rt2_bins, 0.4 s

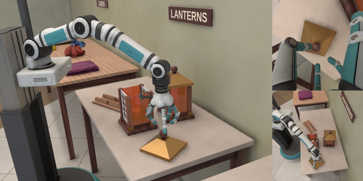R 700 -295 142, 0 0 -100, 95 32 0, 62, tips 0 -39 141, 113 -37 129, 23 32 141, -23 32 141, -113 -36 129. Base. Camera 663 -1412 730, -6 93 -36, 100 4 -7

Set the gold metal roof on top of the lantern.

0 128 125 105 129 129 128 155 128 128 128 128 128 128 128 128 128 128 128 128 128 128 128 128 128 128
